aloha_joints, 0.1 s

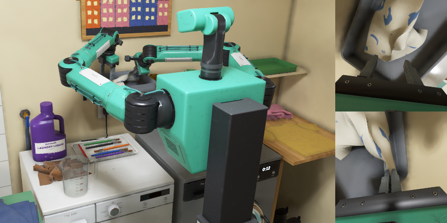R joints 99 22 -98 84 51 -65 -16, 806 -63 391, 77 1 -64, 64 0 77, 3. L joints 96 19 -82 65 81 -89 -24, 778 100 404, 26 -5 -96, -91 -36 -23, 61. Torso joints 783. Base. Camera -1011 776 991, 80 -46 -38, -48 -88 5
[1.672, 0.327, -1.426, 1.132, 1.421, -1.551, -0.412, 0.55, 1.724, 0.381, -1.705, 1.465, 0.895, -1.138, -0.286, 0.02, 0.783, 0.000, 0.000, 0.000]

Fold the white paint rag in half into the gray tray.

[1.674, 0.279, -1.423, 1.044, 1.444, -1.609, -0.339, 0.58, 1.724, 0.382, -1.705, 1.467, 0.893, -1.138, -0.285, 0.00, 0.783, 0.000, 0.000, 0.000]
